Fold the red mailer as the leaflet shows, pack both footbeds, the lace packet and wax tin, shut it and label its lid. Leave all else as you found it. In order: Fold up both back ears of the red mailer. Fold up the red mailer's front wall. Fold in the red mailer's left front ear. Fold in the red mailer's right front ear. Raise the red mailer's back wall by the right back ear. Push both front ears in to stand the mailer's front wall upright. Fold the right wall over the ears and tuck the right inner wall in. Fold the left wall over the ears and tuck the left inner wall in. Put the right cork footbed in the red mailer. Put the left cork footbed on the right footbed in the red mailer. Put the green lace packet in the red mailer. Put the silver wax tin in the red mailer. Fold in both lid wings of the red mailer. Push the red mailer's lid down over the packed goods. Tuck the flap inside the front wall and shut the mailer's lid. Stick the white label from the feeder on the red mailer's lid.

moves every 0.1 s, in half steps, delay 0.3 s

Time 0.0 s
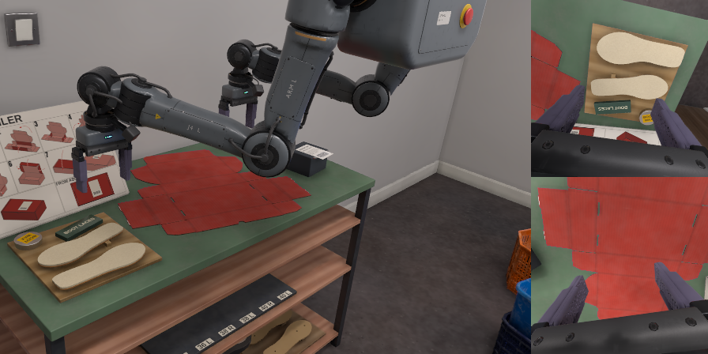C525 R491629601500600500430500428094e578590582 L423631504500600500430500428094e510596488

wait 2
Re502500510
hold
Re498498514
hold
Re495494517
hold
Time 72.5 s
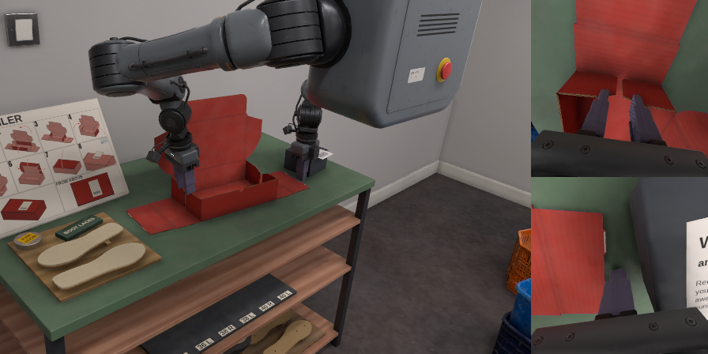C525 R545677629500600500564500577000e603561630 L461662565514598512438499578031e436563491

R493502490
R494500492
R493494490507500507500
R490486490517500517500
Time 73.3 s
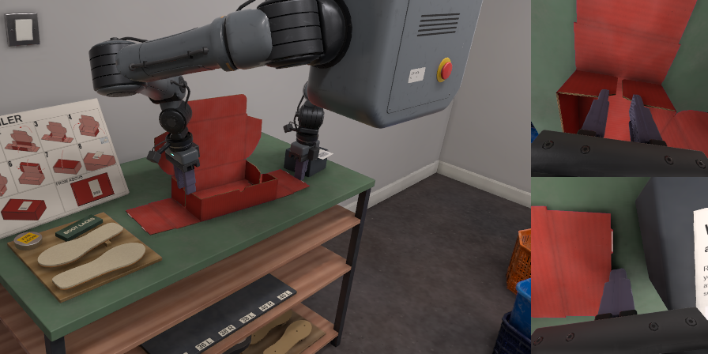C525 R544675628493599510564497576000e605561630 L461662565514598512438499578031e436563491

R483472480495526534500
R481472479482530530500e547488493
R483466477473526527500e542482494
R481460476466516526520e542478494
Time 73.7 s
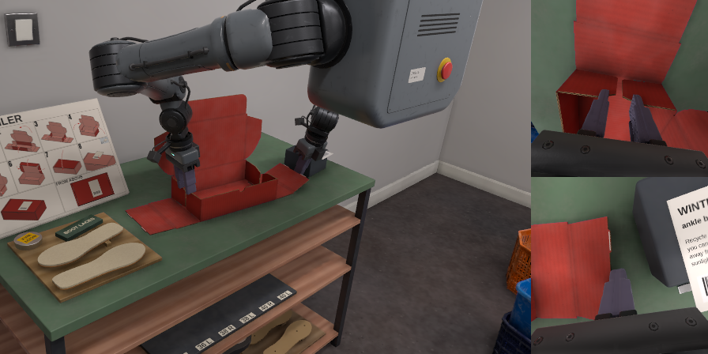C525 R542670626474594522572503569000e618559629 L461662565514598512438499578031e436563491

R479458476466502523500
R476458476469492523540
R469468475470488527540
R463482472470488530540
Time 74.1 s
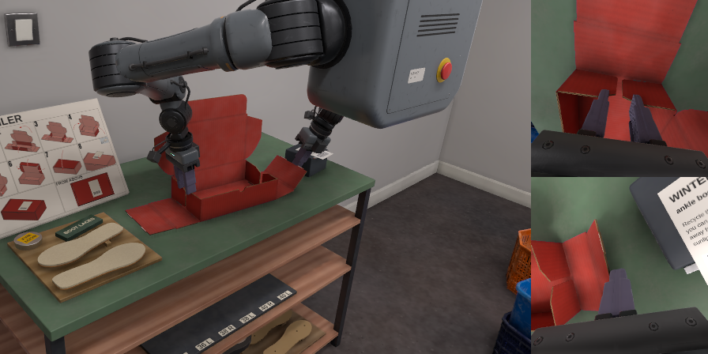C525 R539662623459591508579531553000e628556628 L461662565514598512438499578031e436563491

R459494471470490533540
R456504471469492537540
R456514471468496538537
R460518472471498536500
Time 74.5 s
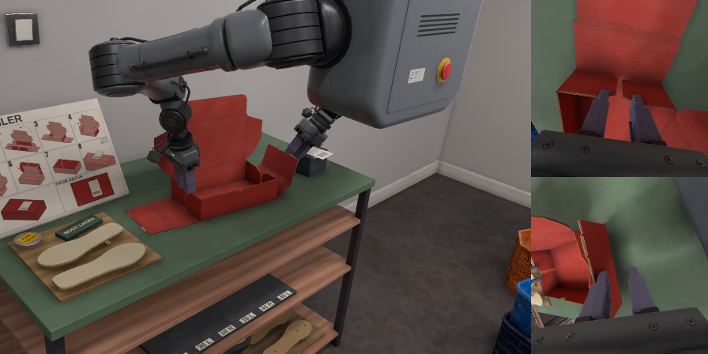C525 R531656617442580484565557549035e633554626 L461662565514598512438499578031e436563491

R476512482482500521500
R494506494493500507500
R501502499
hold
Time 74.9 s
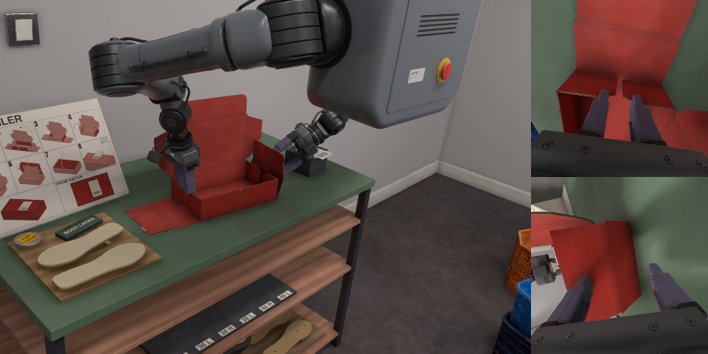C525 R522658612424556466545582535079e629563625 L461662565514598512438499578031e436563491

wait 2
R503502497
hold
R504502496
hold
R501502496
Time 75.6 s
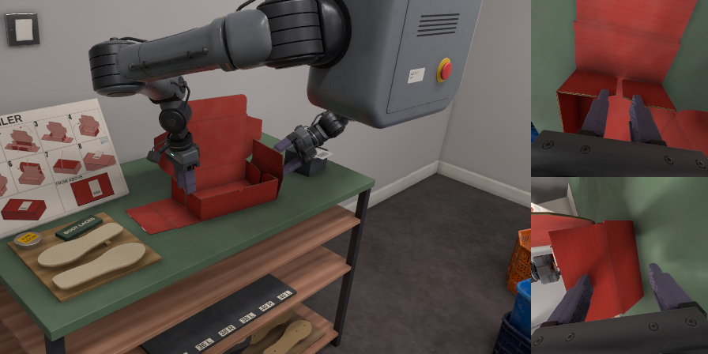C525 R522658611423554466544583534079e628565624 L461662565514598512438499578031e436563491

hold
R486504489496500504496
R460506475490500513500
R449506469496500507493
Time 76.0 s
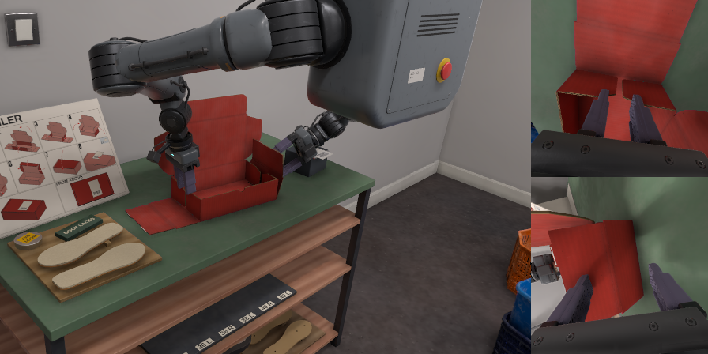C525 R522658611423554466544583534079e629565624 L461662565514598512438499578031e436563491

R457504475511502489500e465498510
R472502486524502470497
R476498490532502462500
R477500489535502459500
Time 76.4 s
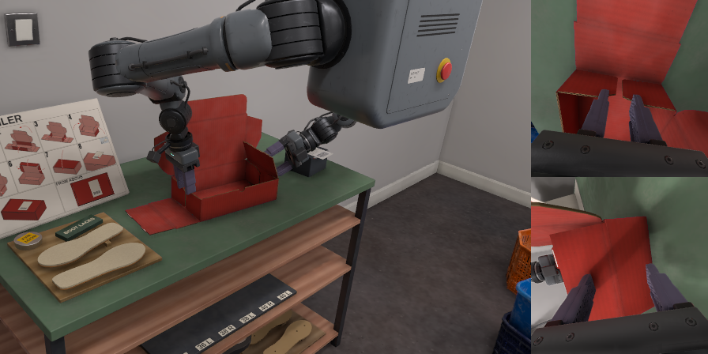C525 R514660606421550464541586532072e624570624 L461662565514598512438499578031e436563491

R482504490538502459500
R487508493538502459496
R489508494538504459500
R487516504538504464500
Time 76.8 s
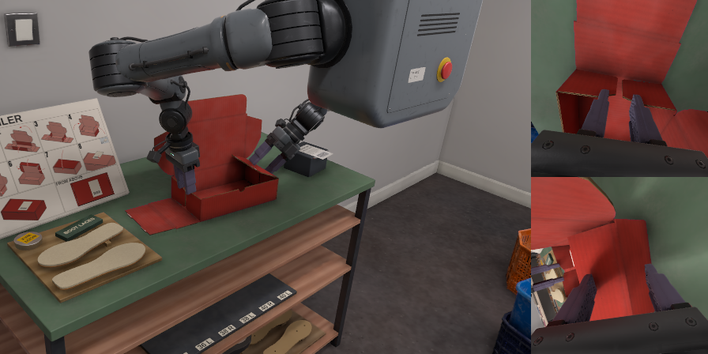C525 R509660604439577481562561549069e615564628 L461662565514598512438499578031e436563491

R489532517534504472500
R499548527531502472489e409510484
R513558532531500469500
R523550522524502473484
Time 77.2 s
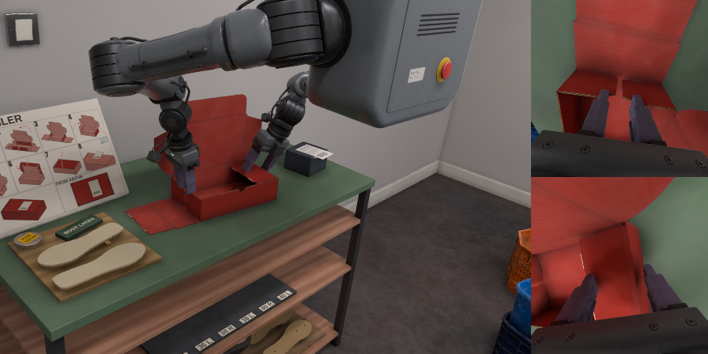C525 R506662604462592506575527560065e596563629 L461662565514598512438499578031e436563491

R527532498513502484500
R525516489506500491481
R524510493
R525508503503500494500
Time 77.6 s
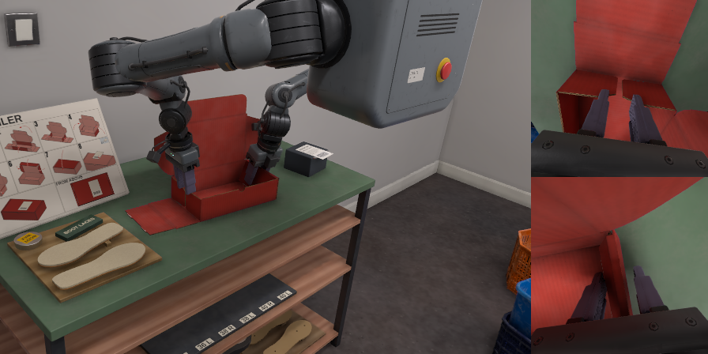C525 R507673609480595524579501562038e579566625 L461662565514598512438499578031e436563491

R523508503504498493493
R520506503504498493490
R517506503504498493490
R514506500504498493491
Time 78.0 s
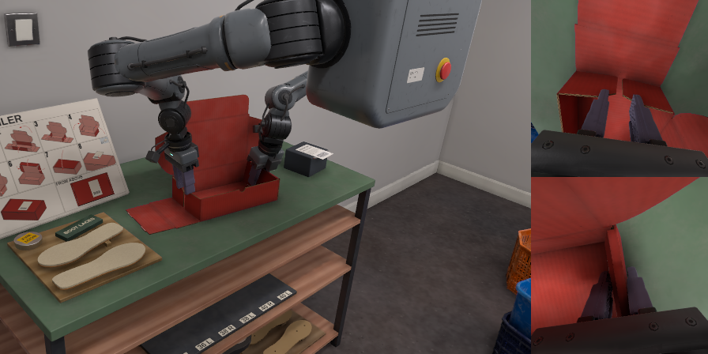C525 R509673608481595525579500561023e578567624 L460662565514598512438499578031e436563491

R513506499504498493492
R513504499504498493492
R511504497504498493493
R510506499503498494493
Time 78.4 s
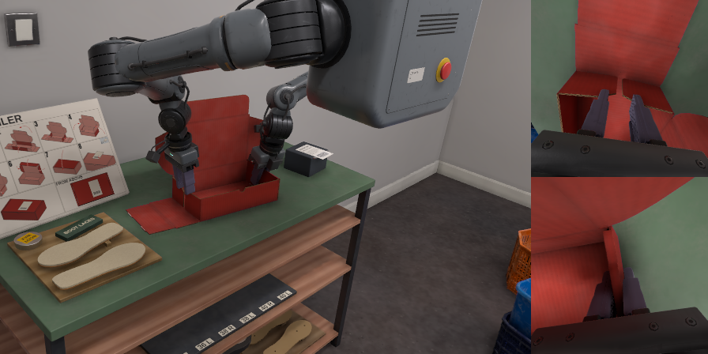C525 R509673608481595525579500561015e579567624 L460662565514598512438499578031e436563491

hold
hold
hold
hold
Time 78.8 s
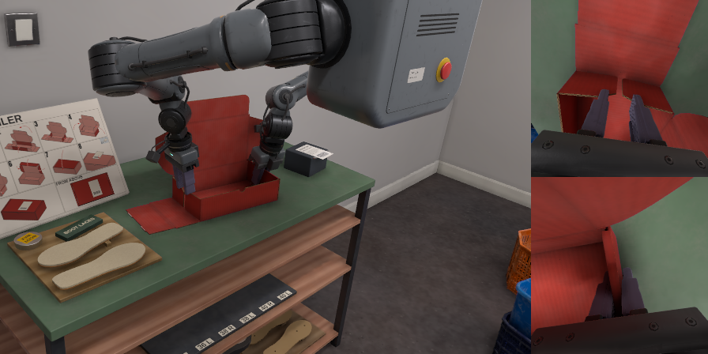C525 R510673608482595526579498561012e578567624 L460662565514598512438499578031e436563491

hold
R503504503513498507508
R496502510524498518500
R490502516530498527500
R489502517531498528508
R493512510523498520508
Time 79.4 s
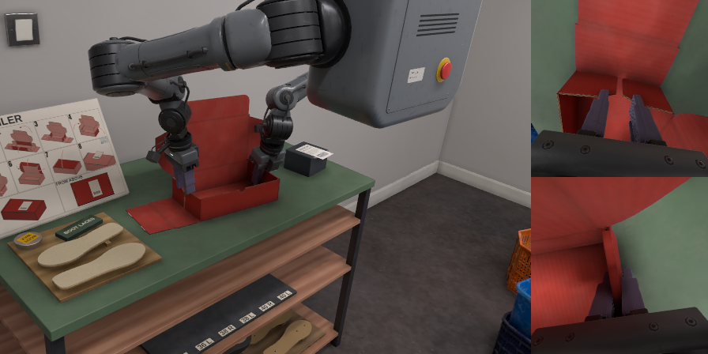C525 R510673609479593529579498561013e578567624 L460662565514598512438499578031e436563491

R499522504510498507500
R501534501504498504500
R501542501
hold
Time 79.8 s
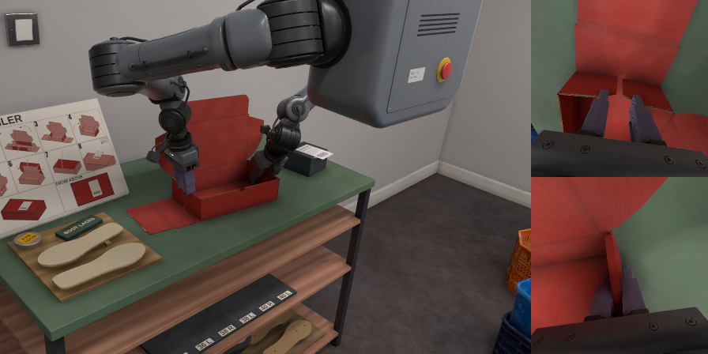C525 R507672611466584544579500561014e581568624 L460662565514598512438499578031e436563491

hold
R500522503
R500510503
R499508504
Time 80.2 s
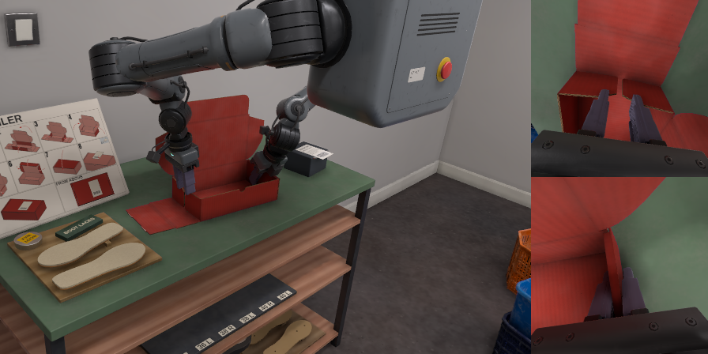C525 R508673611468585541579501561014e581569624 L460662565514598512438499578031e436563491

hold
hold
R501508507511498508510
R504508507511498508507
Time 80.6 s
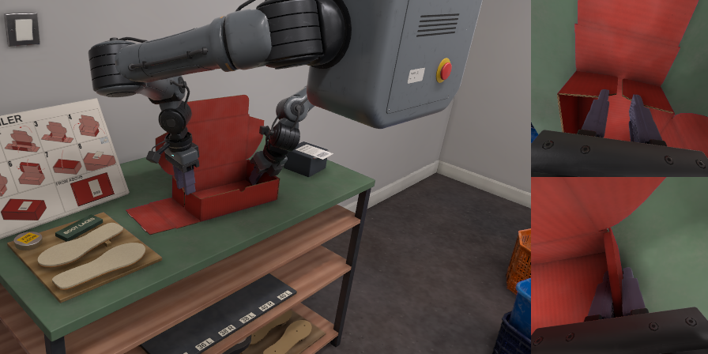C525 R508673611468585541579500561013e581569624 L460662565514598512438499578031e436563491

R504508507510498507500
R506510506507498504500
R513510496490498487500e490496499
R523510483470498470500e480492497
R517502483473498473500e483494497
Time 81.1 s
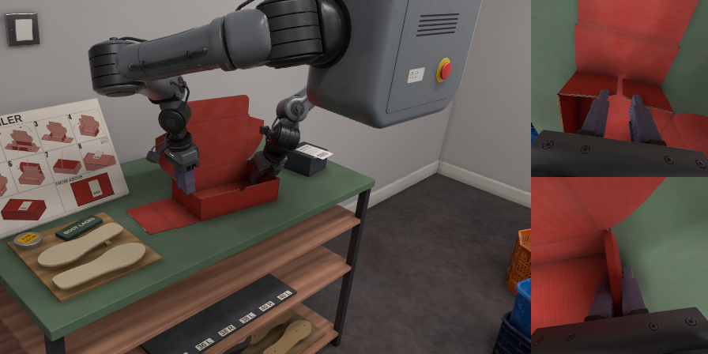C525 R508673611468585541579500561013e581569624 L460662565514598512438499578031e436563491

R510496490489500489480
R504498496499500499500
R508500500
hold
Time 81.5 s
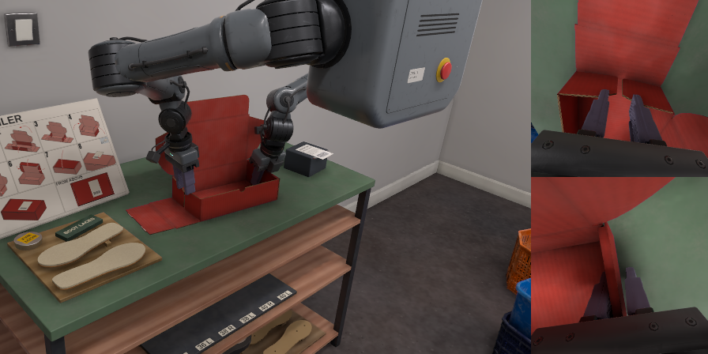C525 R511674609483595527578497562020e578568624 L460662565514598512438499578031e436563491

R508500500
hold
R507500501
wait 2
R501498507513498510508
R494498514524498521500
R487496518533498530500
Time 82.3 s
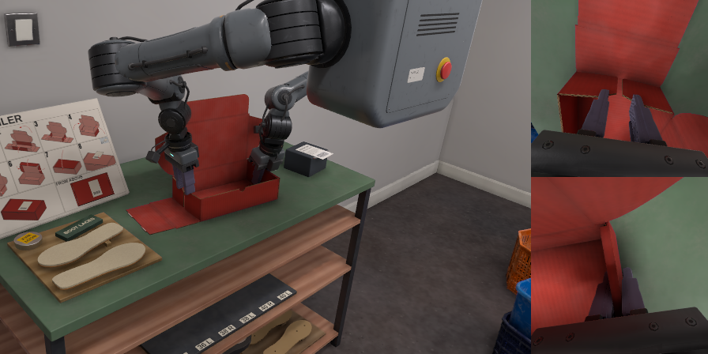C525 R510673608483595526579498562012e578568624 L460662565514598512438499578031e436563491

R487496518534498531508
R493502513526500522500
R500516503511500508500
R501528501
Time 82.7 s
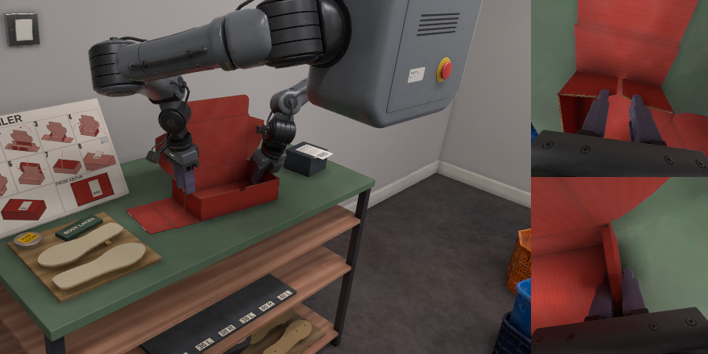C525 R509673610473590535579500562014e580568624 L460662565514598512438499578031e436563491

R501536501
R501538501
R501536501
R500524503
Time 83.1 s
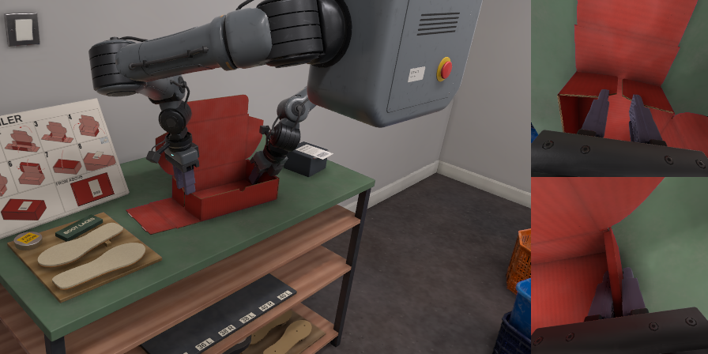C525 R507673611467584542579500562013e581569624 L460662565514598512438499578031e436563491

R500512503
R500508503
hold
hold
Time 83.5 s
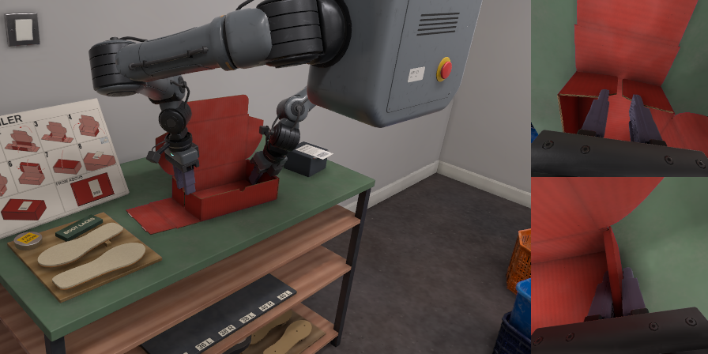C525 R508673611467585541578500562013e581569624 L460662565514598512438499578031e436563491

R504508507510500507510
R510508510510500507508
R511508511
R513508510507500504500
R518510498491500489500e494498500
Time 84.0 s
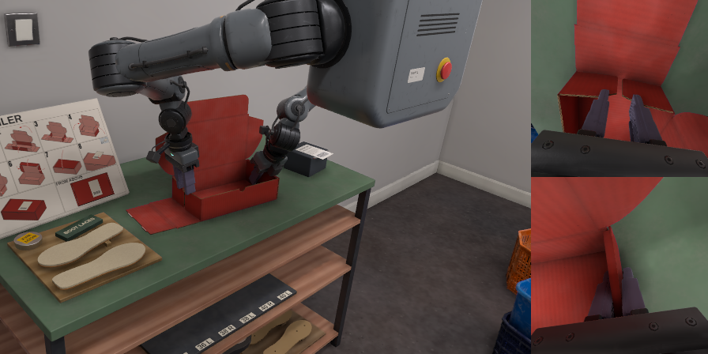C525 R508673611467585541578500562013e582569624 L460662565514598512438499578031e436563491

R525512486472498469500e482498496
R521504484473498473500
R514496491487500487478
hold
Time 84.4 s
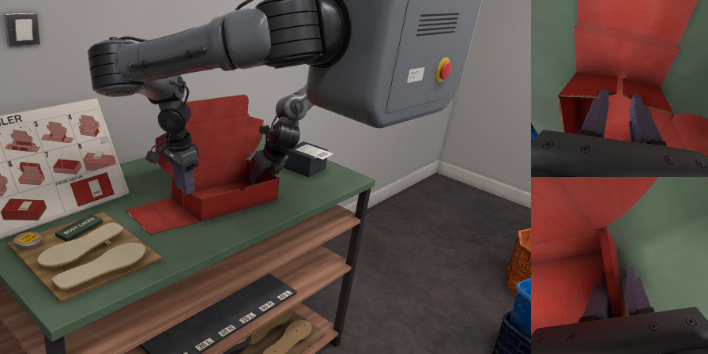C525 R509673611472588538579499561022e581569624 L460662564514598512438499578031e436563491

hold
R510500501
R510498501
hold
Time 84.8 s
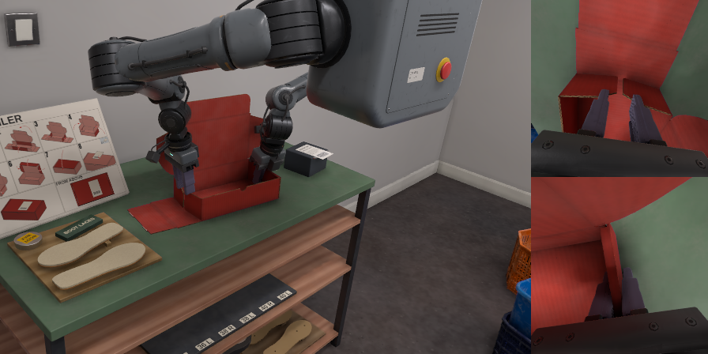C525 R511673609483595526579497562013e579568624 L460662564513598512438499578031e436563491

hold
hold
R501500507513498510508
R496498513524498521500
R487494518533498530500
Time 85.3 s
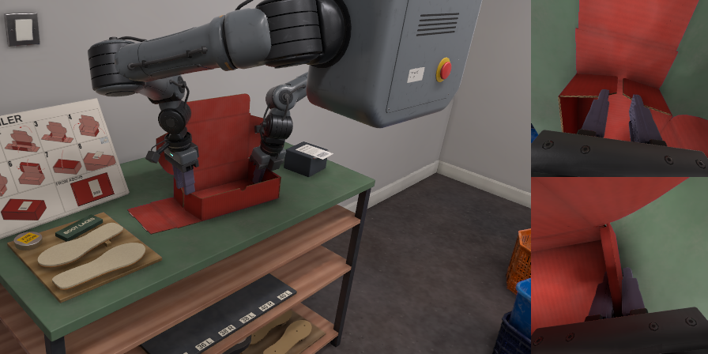C525 R511673609483595526579498561012e579568624 L460662564514598512438499578031e436563491

R487494518534498531508
R492502514526498522500
R496510510517498514500
R496520510
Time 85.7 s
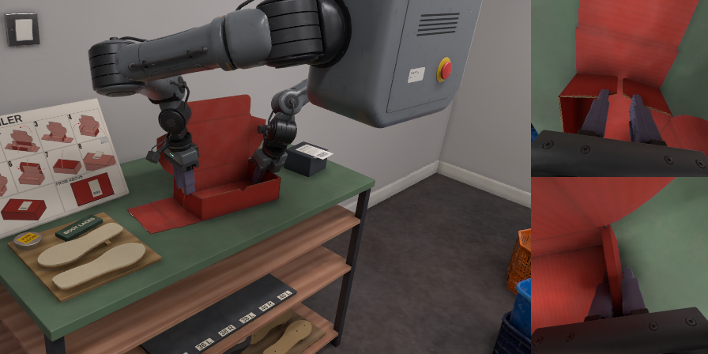C525 R510673610474590534579499561013e582569624 L460662564514598512438499578031e436563491

R497528509
R499532507516500510500
R499530507
R499518507
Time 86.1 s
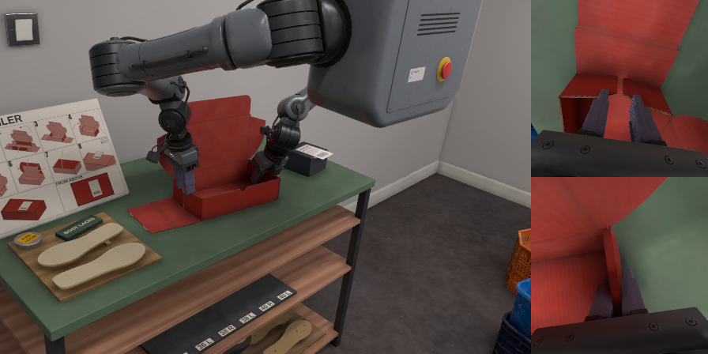C525 R509673611468586539579501562013e583569624 L460662565514598512438499578031e436563491

R499506507
R497504506
hold
R497506506
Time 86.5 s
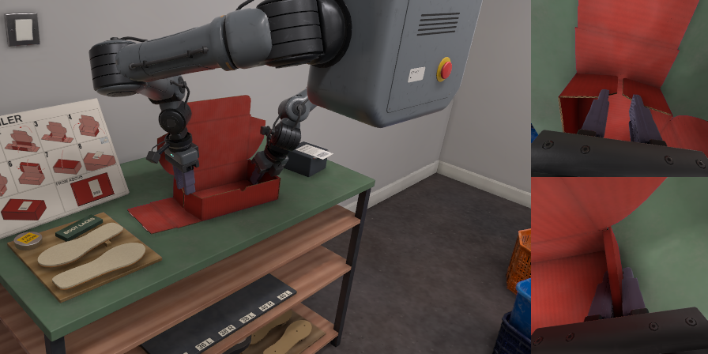C525 R509673611468586540579500562013e583569624 L460662565514598512438500578031e436563491

hold
R497504506511500508515
R497498500
R494490497511502508500
R496490496
hold
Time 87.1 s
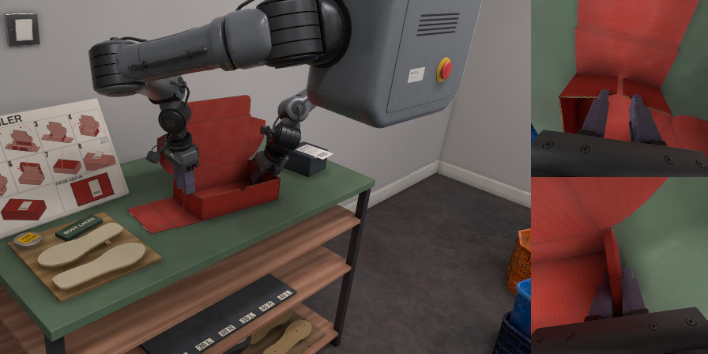C525 R509673611468585541579500562014e583569625 L460662565514598512438500578031e436563491

hold
hold
hold
hold
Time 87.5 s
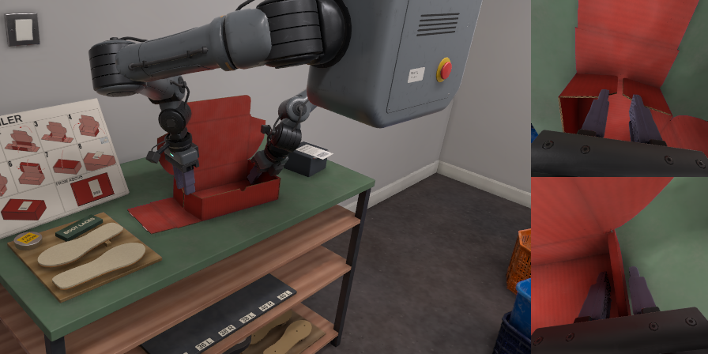C525 R508672611466583544579500561028e583570624 L460662565514598511438499578031e436563491

hold
R504508499501502501486
R507512501501502501472
R507512501
R506512500 L508518494
R506512500506500500500 L514518500
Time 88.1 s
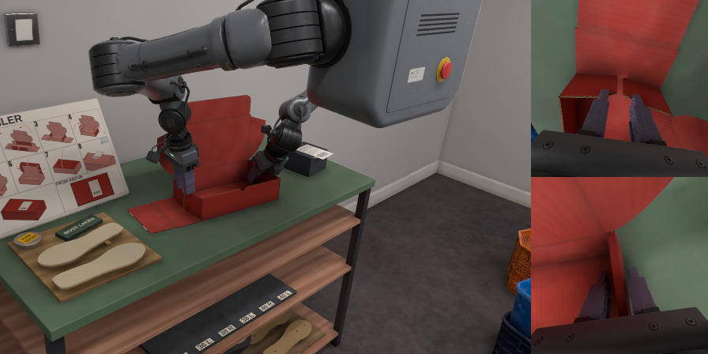C525 R508672611466582545579500561028e582569624 L460662565514598511438500578031e436563491

R503512497507498499500 L521518504
L521516504
L514510497499502499500
L500490486499510501500
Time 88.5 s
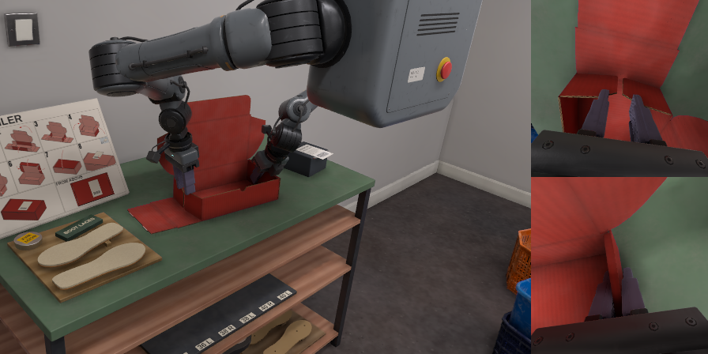C525 R508672612467583545580499560013e583570624 L461662565514598511438500578031e436563492

L487472476500520503492
L469476463501540507500
R501512499 L453490454503560508482e481466473
L450502448503568508500e483468472
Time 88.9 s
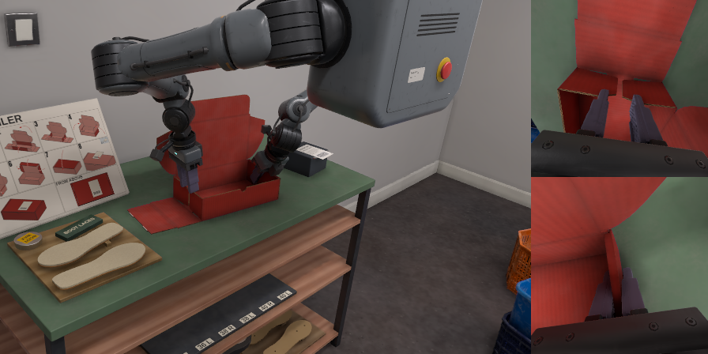C525 R508672612467583545579499561012e583570624 L462660566514598511440499580033e436563492

Re487502496 L447506448504570510487
L447512451503572511500
L450518456503574511500
L455526461500576508500
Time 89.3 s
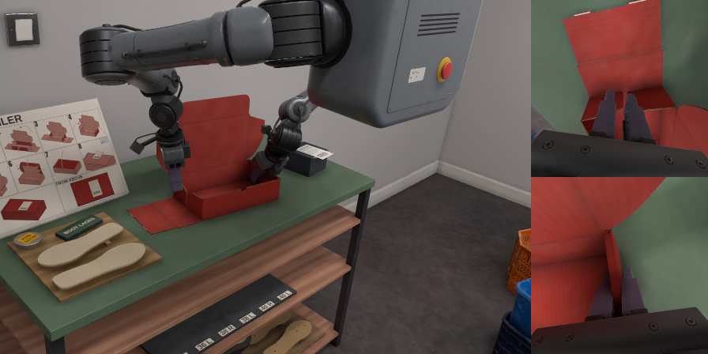C525 R508672612467583545579499561012e582570624 L453658556512599508477495597015e432556486

L455532464500578508497
L457536466500578508500
L459538465499578510495e500492511
L460538469499576510500
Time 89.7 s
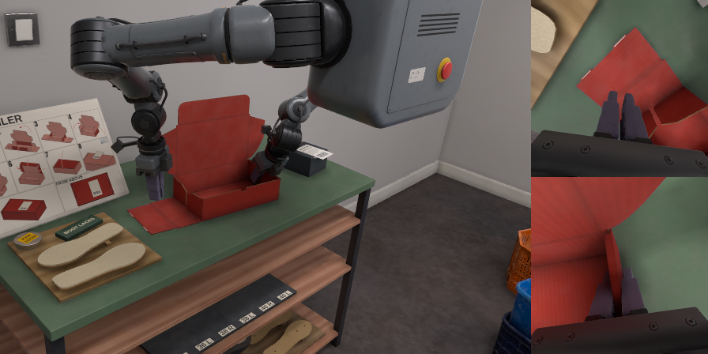C525 R508672611467583545579499561012e582569624 L442661547507600504534494594010e430553482

L466540475499568507500
L480544483499540504500
L491540492
L499524496500502500500
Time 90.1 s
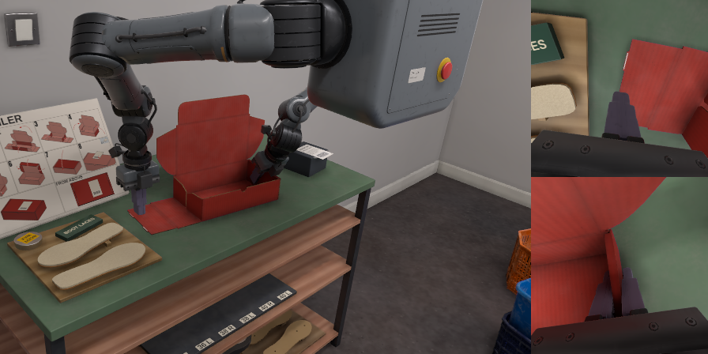C525 R508672611467583545579499561012e582569624 L433669540502600501581498559000e430551483

hold
hold
L508502500
L517502503500498500500
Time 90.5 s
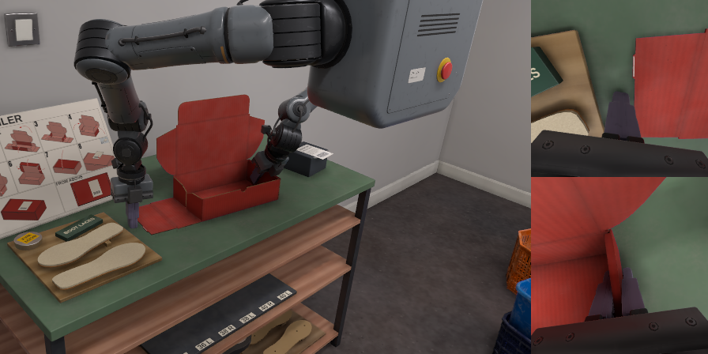C525 R508672611467583545579499561012e582569624 L430677538500600500590500543000e431555485

L520502506
L516502504
L511502503
L513500504503500500500
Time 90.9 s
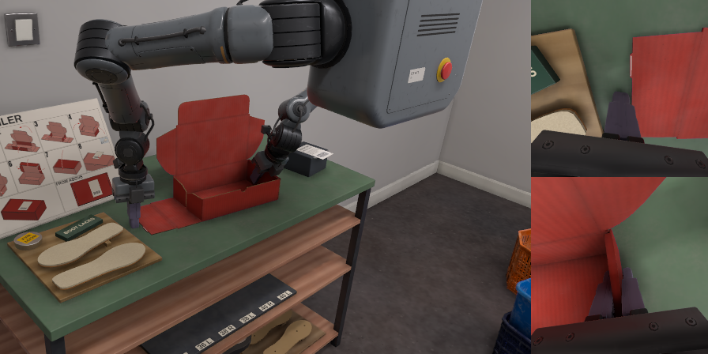C525 R508672611467583545579499561012e582569624 L431677538500600500590500543000e431555486

L513494504509500506500
L513486507520502511500
L514480508528502514500
L516478510531500514500
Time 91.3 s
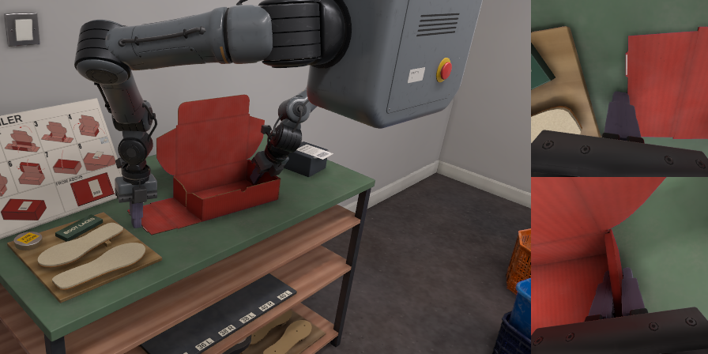C525 R508672611467583545579499561012e582569624 L432677539499600500590501544000e431555486

L517474511534490508500
L520474511534482500500
L523474511530474487500
L524472513525470474500e500494449
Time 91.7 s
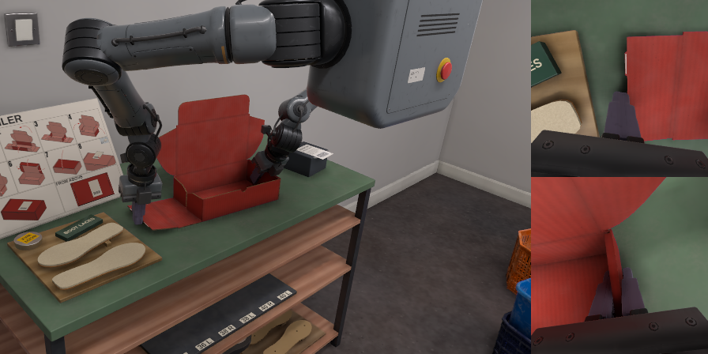C525 R508672611466583544579499562012e582569625 L433673539487598517589504545000e429553474

L526466511520476466500e500486455
L526460511517486463520e500482460
L528458514515498462500
L528460517514508463540
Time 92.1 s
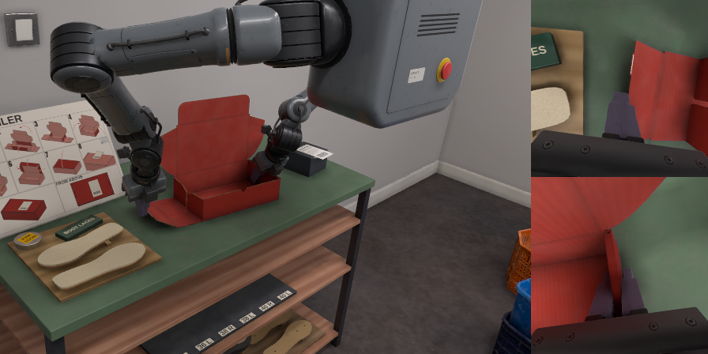C525 R508672611467583544579499562012e582569624 L435667541488593535578487561000e429552461

L531468522518512465540
L536480529522512463540
L537494531525510463536
L538504535528508463539
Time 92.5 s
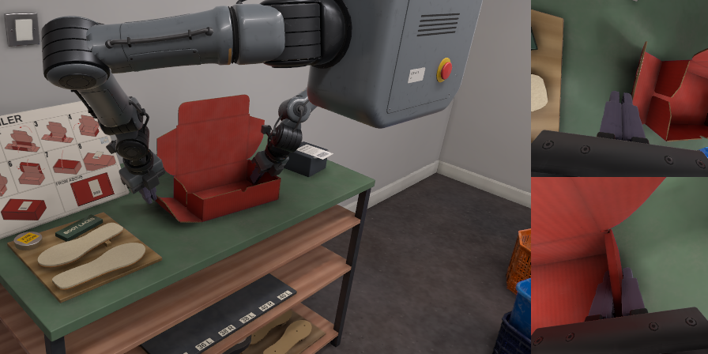C525 R508672611467583544579499562012e582569624 L441658544512589545569460560012e429549454

L537514537528504460500
L534518534527502462500
L521514518517500477500
L507508504
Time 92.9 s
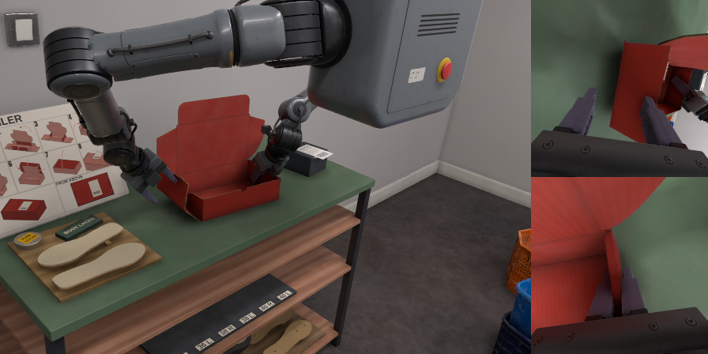C525 R508672611467583544579499562012e582569624 L449656551539571558558432545070e430554454

L500504500500498500500
hold
L500502500499500501495
L514504514504500496500
